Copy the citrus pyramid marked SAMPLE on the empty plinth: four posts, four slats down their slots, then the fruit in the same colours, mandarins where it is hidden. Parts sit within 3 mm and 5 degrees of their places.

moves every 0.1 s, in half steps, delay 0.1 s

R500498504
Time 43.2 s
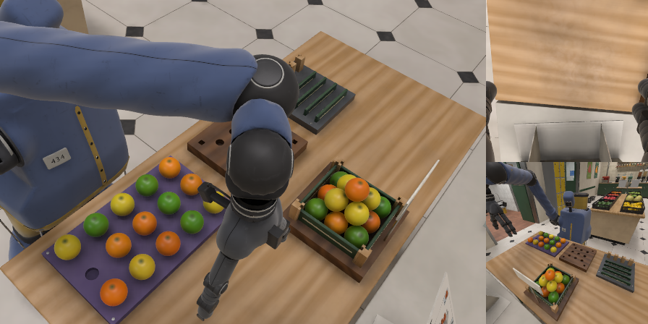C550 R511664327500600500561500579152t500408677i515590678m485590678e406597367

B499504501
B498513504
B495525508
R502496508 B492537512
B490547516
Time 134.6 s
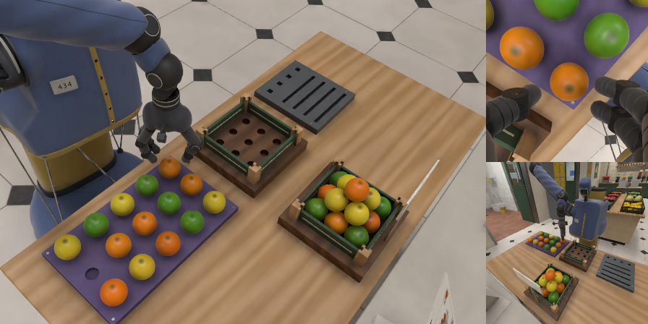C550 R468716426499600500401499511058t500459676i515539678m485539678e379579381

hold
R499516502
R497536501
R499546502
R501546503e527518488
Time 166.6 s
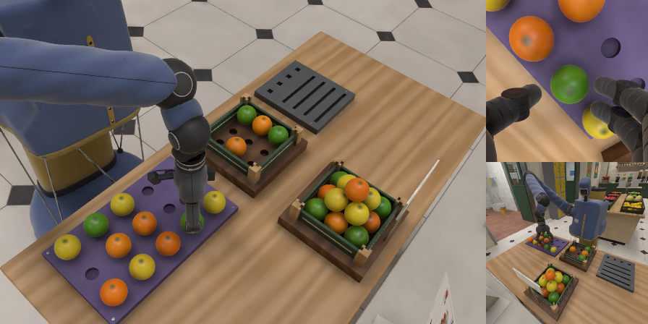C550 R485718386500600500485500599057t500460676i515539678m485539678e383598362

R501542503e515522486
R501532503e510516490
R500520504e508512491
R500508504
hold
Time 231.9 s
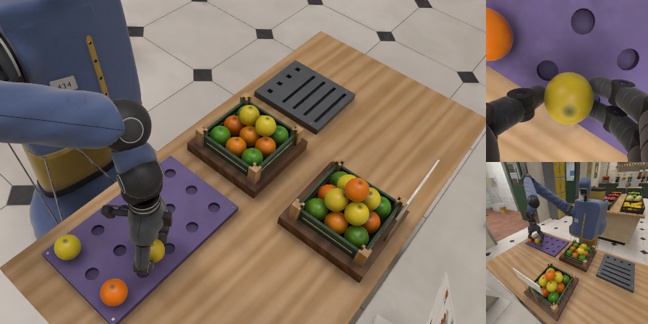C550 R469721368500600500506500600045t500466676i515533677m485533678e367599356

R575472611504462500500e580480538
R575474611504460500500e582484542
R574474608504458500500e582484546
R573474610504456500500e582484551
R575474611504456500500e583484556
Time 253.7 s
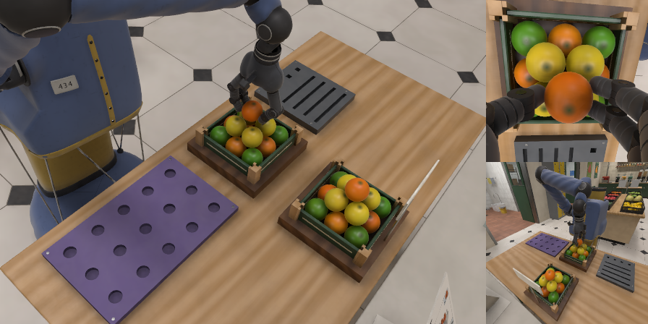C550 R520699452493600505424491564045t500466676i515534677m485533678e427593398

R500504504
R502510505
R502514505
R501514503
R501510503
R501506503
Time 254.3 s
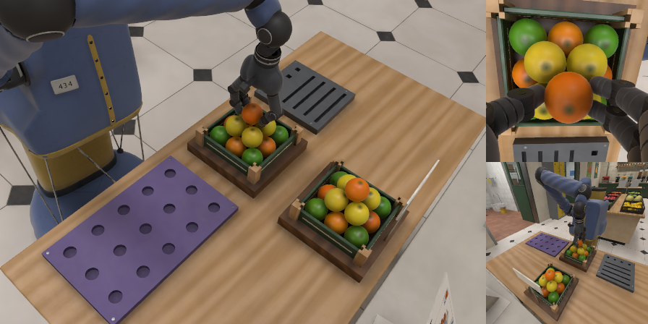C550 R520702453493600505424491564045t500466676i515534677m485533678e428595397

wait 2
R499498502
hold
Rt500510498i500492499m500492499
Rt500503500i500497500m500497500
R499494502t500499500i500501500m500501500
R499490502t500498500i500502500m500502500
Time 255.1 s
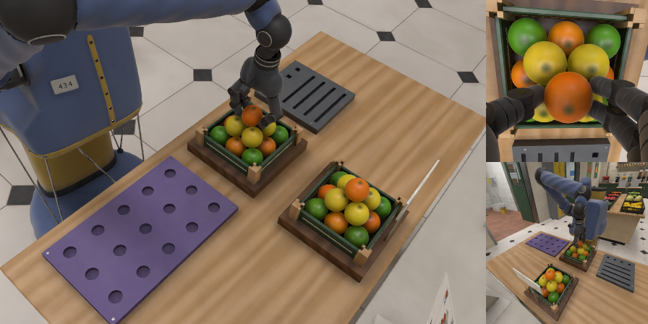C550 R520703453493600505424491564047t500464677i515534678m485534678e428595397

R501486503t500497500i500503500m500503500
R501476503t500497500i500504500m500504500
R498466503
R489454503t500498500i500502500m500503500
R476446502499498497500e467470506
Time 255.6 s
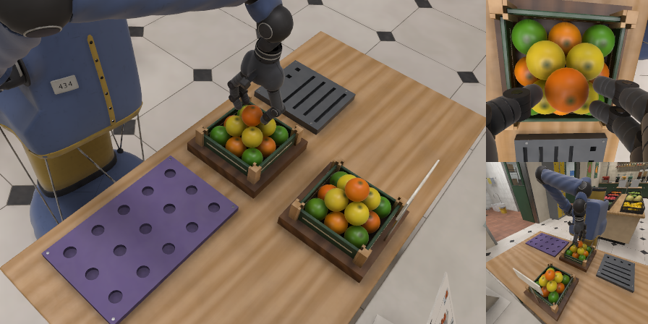C550 R520697453493600505424491564055t500461677i515539678m485538678e427593398

R454434504497500496500t500499500e445460499
R433424506496500495500t500499500
R418418507494500494500i500501500
R414420506494500494500e412452494
R424430508496500495500e408444512
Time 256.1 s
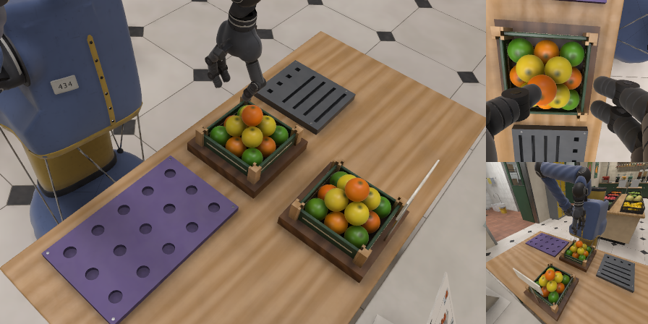C550 R504679453498600501423498564057t500460677i515539678m485539678e411582397

R439442507497500498500e419450521
R459460507e448470514
R476476505
R490488501
R496496503500500500500
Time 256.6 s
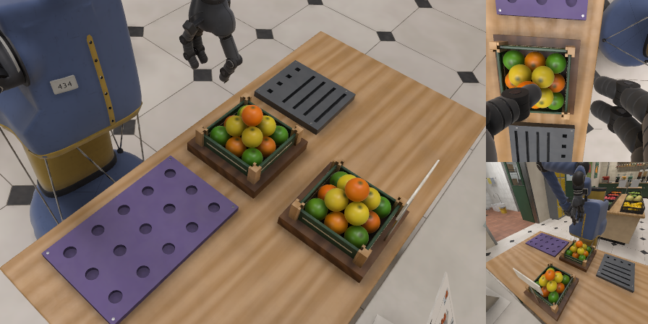C550 R492667454500600499423501564057t500459677i515539678m485539678e393572400

hold
hold
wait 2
R500498504
R502498505
hold
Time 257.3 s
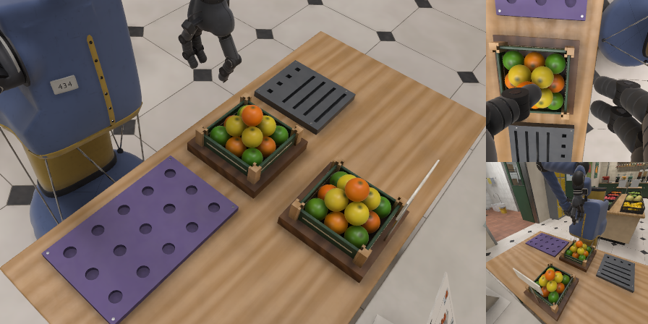C550 R491667454500600499423501564057t500459677i515539678m485539678e392572400

hold
hold
hold
hold
hold
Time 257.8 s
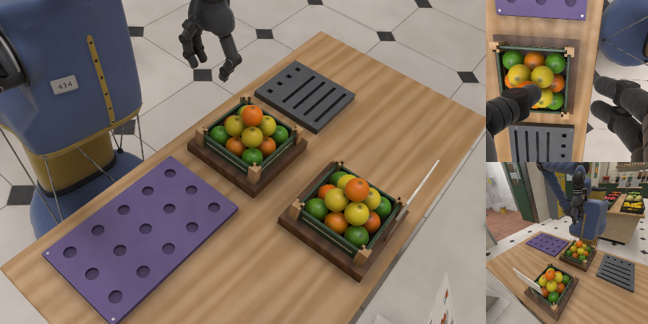C550 R492667454500600499423501564057t500459677i515539678m485539678e392572400

hold
hold
hold
hold
hold
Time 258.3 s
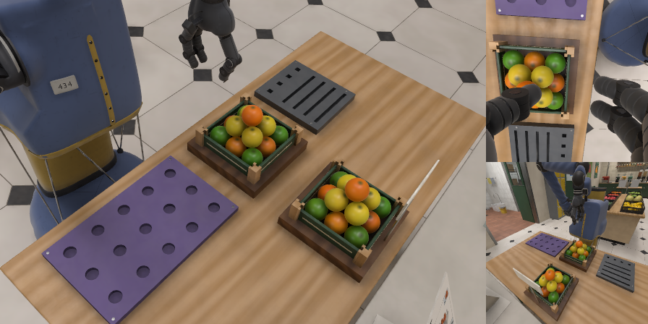C550 R492667454500600499423501564057t500459677i515539678m485539678e392572400

done
